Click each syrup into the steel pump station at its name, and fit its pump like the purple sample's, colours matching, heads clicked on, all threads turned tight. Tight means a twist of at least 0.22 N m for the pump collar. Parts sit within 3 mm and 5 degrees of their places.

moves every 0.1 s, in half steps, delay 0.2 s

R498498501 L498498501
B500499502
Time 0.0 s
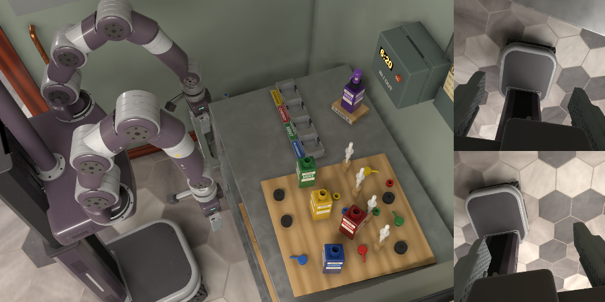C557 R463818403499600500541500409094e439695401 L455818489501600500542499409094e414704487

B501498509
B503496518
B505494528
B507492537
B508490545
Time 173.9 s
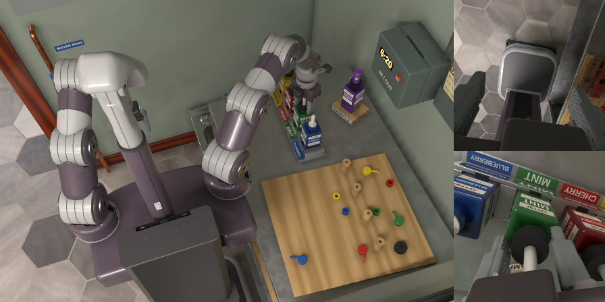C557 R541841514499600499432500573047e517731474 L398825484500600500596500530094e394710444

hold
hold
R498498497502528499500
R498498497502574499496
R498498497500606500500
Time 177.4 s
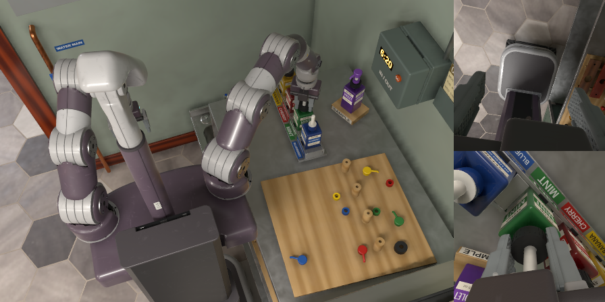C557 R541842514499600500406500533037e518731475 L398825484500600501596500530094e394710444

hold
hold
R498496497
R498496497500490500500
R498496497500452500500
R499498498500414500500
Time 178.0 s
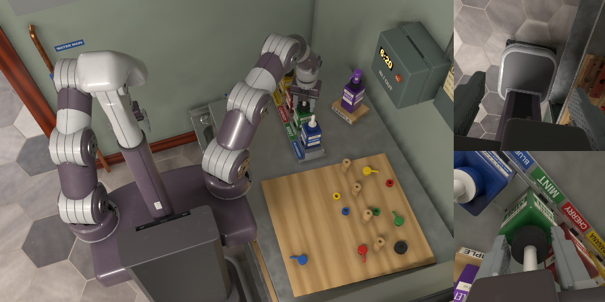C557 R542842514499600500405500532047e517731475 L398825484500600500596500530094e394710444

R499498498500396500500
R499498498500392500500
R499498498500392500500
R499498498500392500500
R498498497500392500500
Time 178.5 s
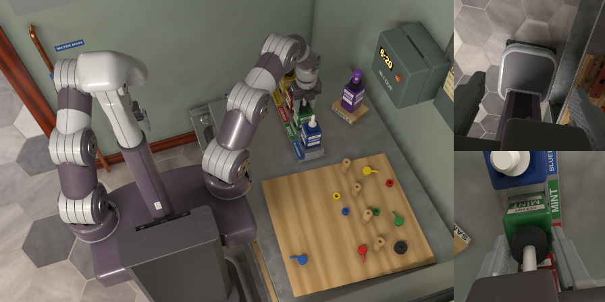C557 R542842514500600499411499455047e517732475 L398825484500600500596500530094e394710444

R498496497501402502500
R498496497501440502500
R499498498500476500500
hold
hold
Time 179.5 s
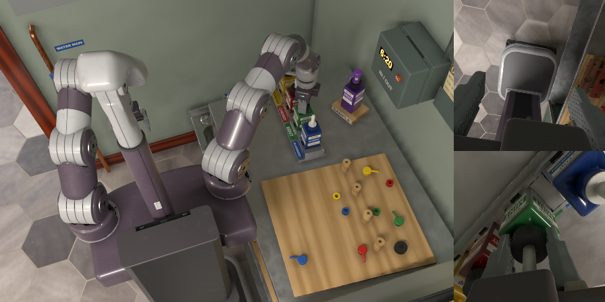C557 R541842514499600499465499406037e517731475 L398825484500600500596500530094e394710444

R499498498502548499494
R501498497502586499500
R501498497500606500500
R500498496502610499500
R500498496502610499500
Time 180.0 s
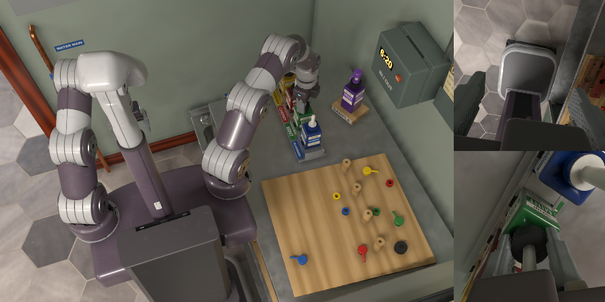C557 R541842514499600499431499428037e517732475 L398825484500600500596500530094e394710444

R500498496500604500500
R500498496500576500500
R500498496500544500500
R498498497500528500500
R499498498500518500500
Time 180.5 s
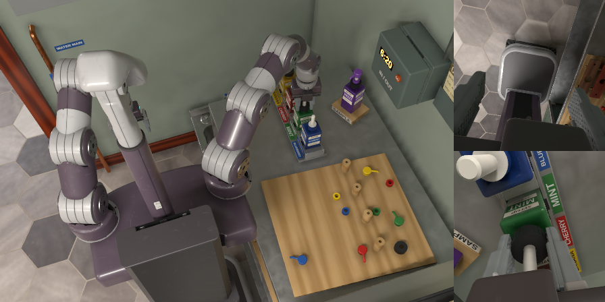C557 R542842514499600500400499501038e518732475 L398825484500600501596500530094e394710444

R499498498500510500500
hold
hold
R499498498500504500519
hold
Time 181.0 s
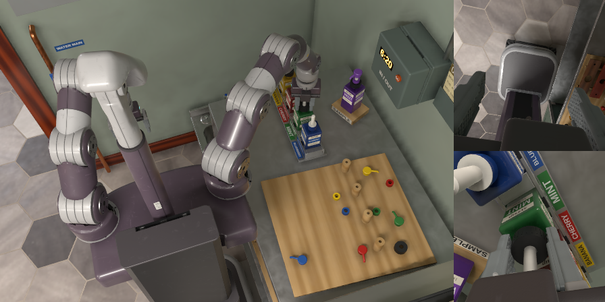C557 R541842514499600500401499511037e518732475 L398825484500600500596500530094e394710444

hold
hold
R498494497
R500480496500498500500
R501468490500496500500
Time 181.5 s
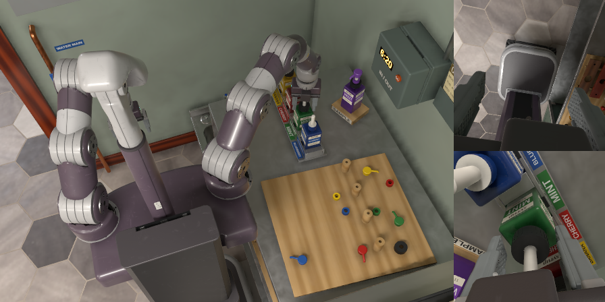C557 R542842514499600500401499513056e518732475 L398825484500600500596500530094e394710444

R505458469502484499500
R510460443500472500500
R519474414500458500500
R527496396500446500500
R532510388500440500500
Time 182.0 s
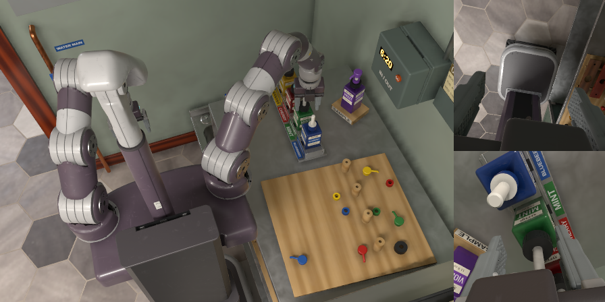C557 R544834504499600500400499494056e518722467 L398825484500600500596500530094e394710444

R534516387499440498500
R535522386497440499500
R537524390497440499500
R540526391499440498500
R545526390499440498500
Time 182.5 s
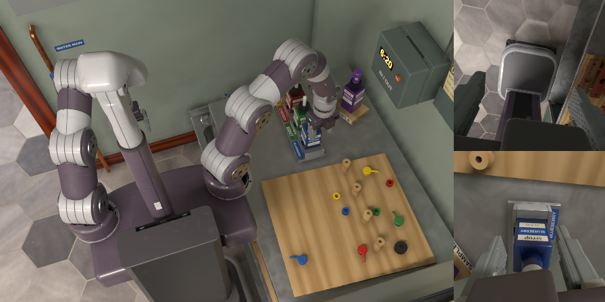C557 R554838476499600500417499444056e527720453 L398825484500600500596500530094e394710444

R547528391499440498500
R550528392497440499500
R551528393497440499500
R555526396499440498500
R558528397499438498500
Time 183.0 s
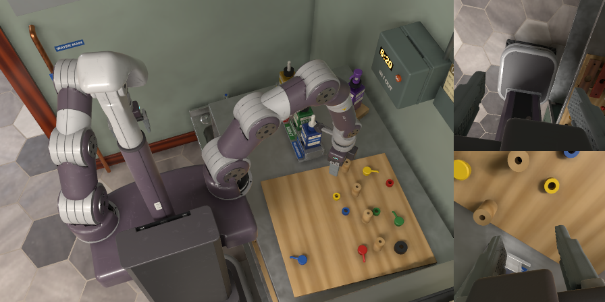C557 R566846449499600500457500410056e539725438 L398825484500600500596499530094e394710444

R561528399499440498500
R562528401499440498500
R565526401499440498500
R566526403497440499500
R569528404497440499500
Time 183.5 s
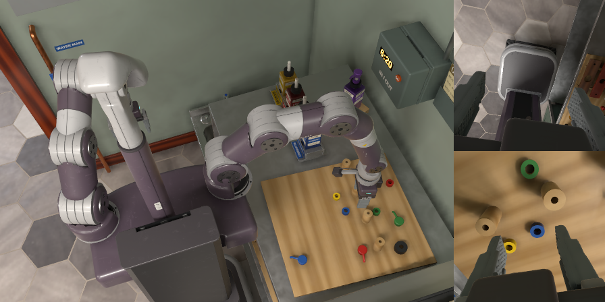C557 R582853425499600501510502400056e549734421 L398825484500600501596499530094e394710444

R571530407499440498500
R572530409499442498500
R570530415498444497500
R567530424498448497500
R550524443499462498500
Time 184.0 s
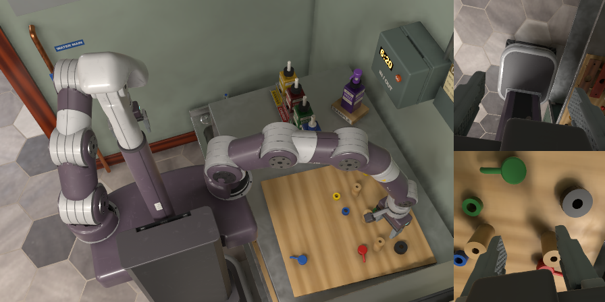C557 R601861402499600501558502419056e555751406 L398825483500600501596499530094e394710444

R531514466499476498500
R515506482
R504500495
hold
hold
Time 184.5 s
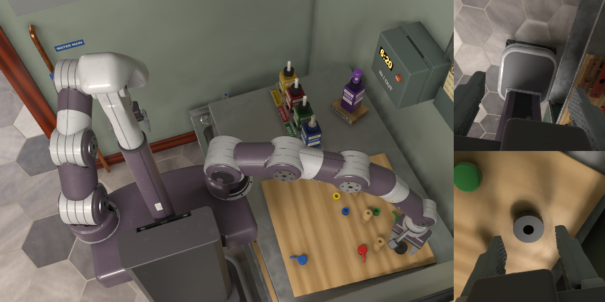C557 R609865394499600501573501432056e557762402 L398825483500600501596500530094e394710444

hold
hold
R499498503
hold
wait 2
R498512501
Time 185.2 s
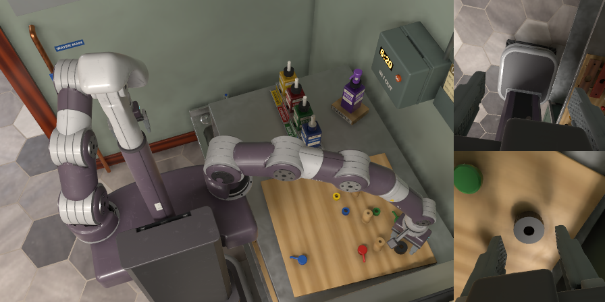C557 R609865394499600501573501432056e557762402 L398825483500600501596500530094e394710444

R498526501
R498536501
R500534500
R497528499
R497518499
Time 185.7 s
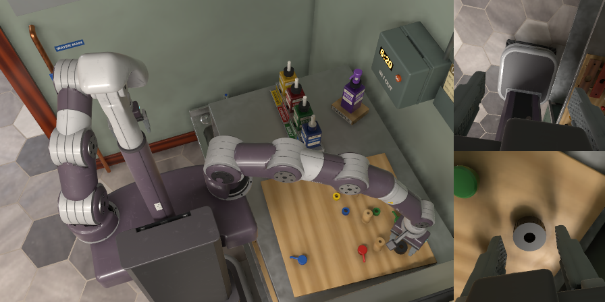C557 R609870394499600501573501432056e557769402 L398825483500600501596500530094e394710444

R497508499
hold
hold
hold
R498498501500500500478
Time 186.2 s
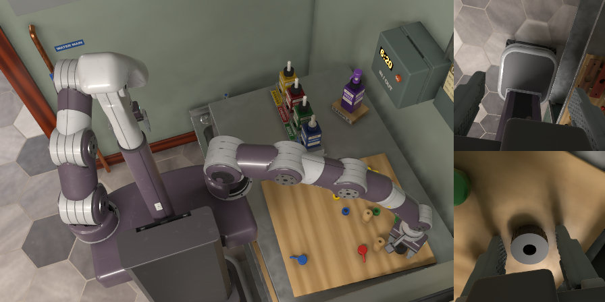C557 R609874394499600501573501432056e557772402 L398825483500600501596500530094e394710444

hold
hold
hold
R497490499500498500500
R497478502500496500496
R489464516500486500500
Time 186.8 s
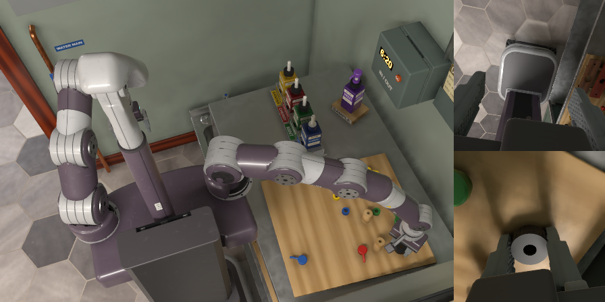C557 R609874394499600501573501432037e557771402 L398825483500600501596500530094e394710444

R476450535500472500500
R463444556500454500500
R453446574500440500500
R445450588500430500500
R443452592501426502500
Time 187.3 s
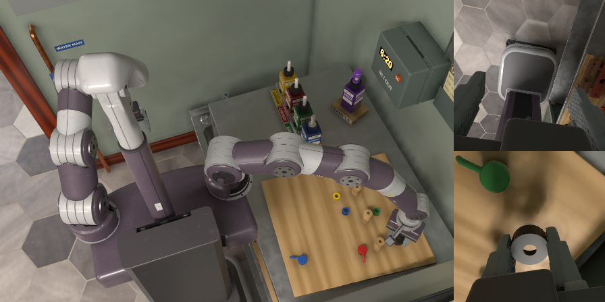C557 R604864403500600500588500452037e556753408 L398825483500600501596500530094e394710444

R444452591501426502500
R443454589501426502500
R443454589501426502500
R443454589499426503500
R443454589499426503500
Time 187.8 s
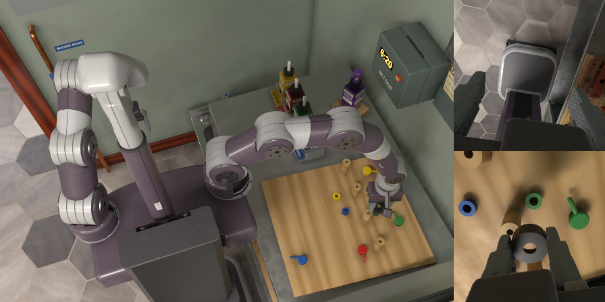C557 R589852425500600500599500515037e549735423 L398825484500600501596500530094e394710444

R444454591501426502500
R444456591501426502500
R444456591501426502500
R443454589501426502500
R445454588501426502500
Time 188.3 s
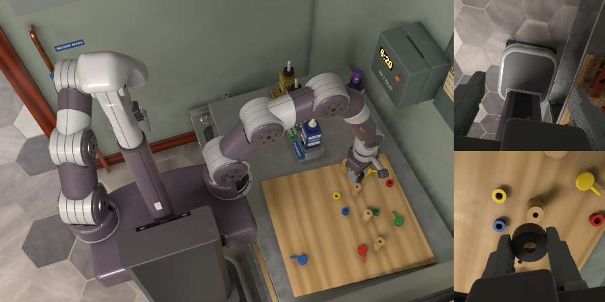C557 R575840448500600499569501572037e538723437 L398825484500600501596500530094e394710444

R445454588501426502500
R444454591501426502500
R443454589501426502500
R444454591501424502500
R446456585501428502500
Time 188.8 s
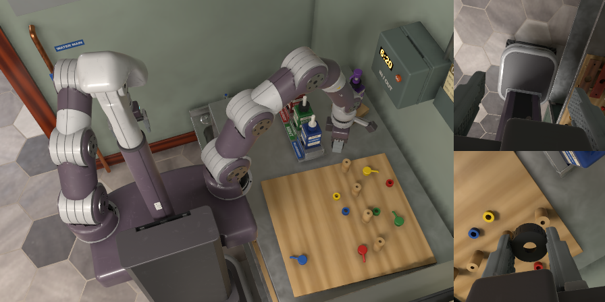C557 R561829471500600499511501599037e525715449 L398825484500600501596500530094e394710444

R449456583501432502500
R455462570501442502500
R468474549501458502500
R482484529503476501500
hold
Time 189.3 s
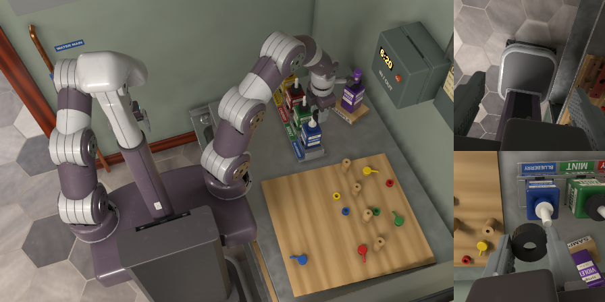C557 R548819491500600499454501589037e516711456 L398825484500600500596500530094e394710444

hold
R499498498500500500500
hold
R498502497
R498508497
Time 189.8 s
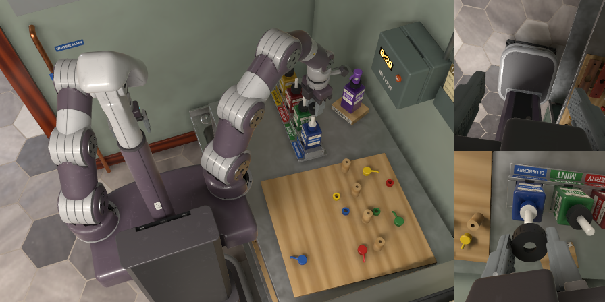C557 R547818494500600500448500585037e515711457 L398825484500600501596500530094e394710444

R497520495
R498536497
R498542497
R499538498
R499530498
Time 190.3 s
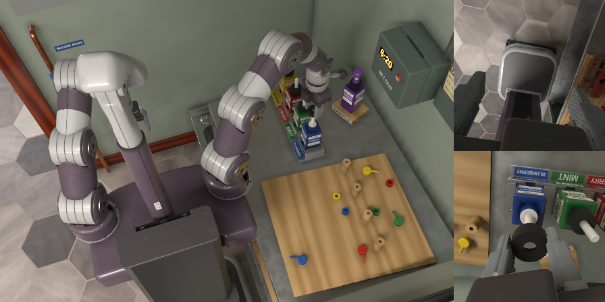C557 R547824494499600499448500585037e517715459 L398825484500600501596500530094e394710444

R498524497
R500522496
R501526497
R501530497
R499528498e514518515 Le499500498
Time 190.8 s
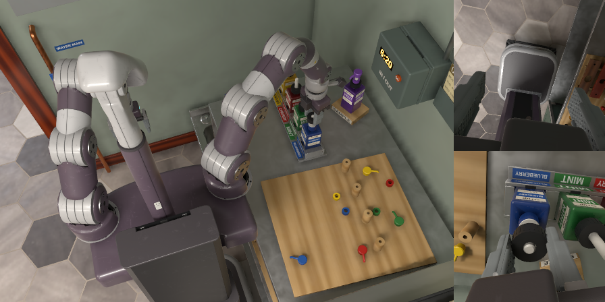C557 R547832493500600500448500585037e520720461 L398825484500600501596499530094e394710444

R499524498
R499518498
R498512497500524500500
R499504498500568500500
R497502499500600500500
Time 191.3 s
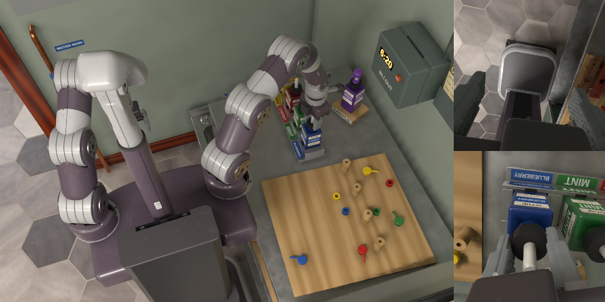C557 R547839493500600500449500586037e522723464 L398825484500600500596500530094e394710444

R497502499500614500500
R497502499500614500500
R497502499500616500500
R497502499500616500500
R497502499500616500500
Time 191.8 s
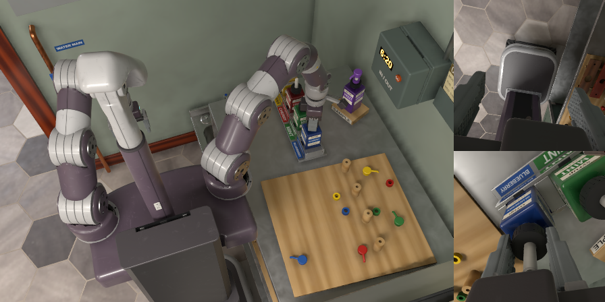C557 R547839493499600499536501593037e522724464 L398825484500600501596500530094e394710444

R497502499500614500500
R497502499500616500500
R497502499500618500500
R496502500500616500500
R496502500502616499500
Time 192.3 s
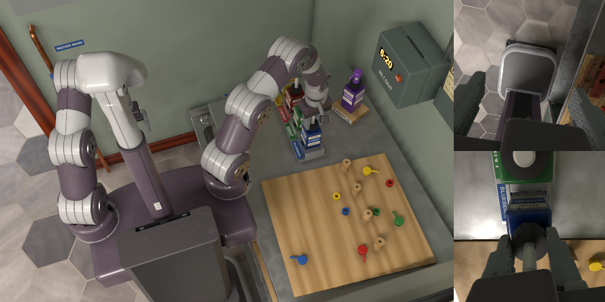C557 R547839493499600499598501518037e522724464 L398825484500600501596500530094e394710444

R498502501502616499500
R498502501500616500500
R498502501500618500500
R498502501500616500500
R498502501502616499500
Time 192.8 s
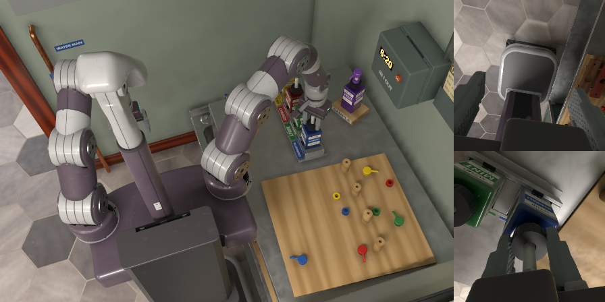C557 R547839493499600499566500425037e522724464 L398825483500600501596499530094e394710444

R498502501502618499500
R498502501500616500500
R498502501500616500500
R498500501502616499500
R498500501502616499500
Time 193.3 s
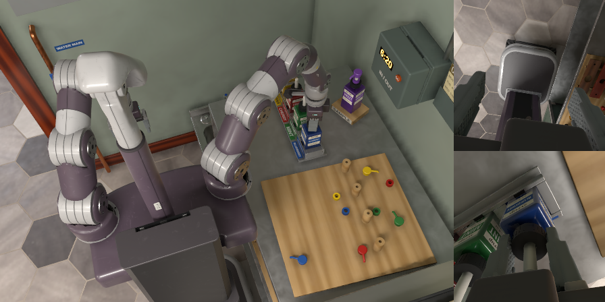C557 R547840493499600499470499405037e522724464 L398825484500600501596500530094e394710444

R500500500502618499500
R500500500502616499500
R500500500502614499500
R499500498502614499500
R499500498500616500500
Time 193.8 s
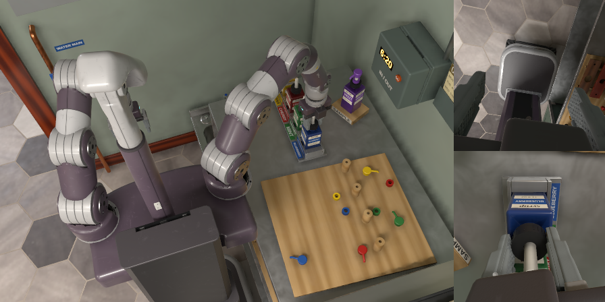C557 R547840493499600499403499476037e522724464 L398825484500600501596499530094e394710444

R499500498500592500500
R499500498500548500500
hold
hold
R499498498
